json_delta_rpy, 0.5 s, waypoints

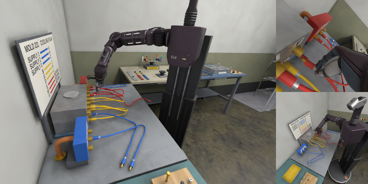R 322 -505 119, 7 8 -99, -56 -82 -11, 4, tips 12 24 106, 20 40 105, 7 41 106, -8 35 51, -18 34 46. Base. Camera 909 234 572, -76 -49 -44, -57 82 7

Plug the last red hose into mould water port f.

{"arm": {"position": {"x": -1.6, "y": -1.9, "z": 7.5}, "rotation": {"roll": -3.5, "pitch": -6.1, "yaw": -5.7}, "grip": 0.00, "thumb": {"thumb_x": 1.8, "thumb_y": 16.9, "thumb_z": -4.3}, "index": {"index_x": -2.1, "index_y": -5.2, "index_z": -2.1}, "middle": {"middle_x": -1.3, "middle_y": -5.3, "middle_z": -2.7}, "ring": {"ring_x": 0.0, "ring_y": 0.0, "ring_z": 1.0}, "little": {"little_x": -0.1, "little_y": -0.7, "little_z": 1.5}}, "base": {"forward": 0.3, "left": -0.2, "turn_left": 0.0}}
